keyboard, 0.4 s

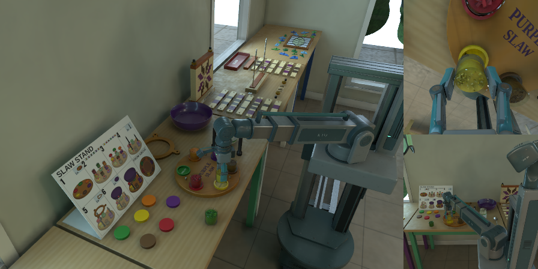R 87 879 963, 0 100 0, -19 0 98, 49. Base. Camera 971, 0 58 82, 100 0 0

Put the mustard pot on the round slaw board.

> f4 x4
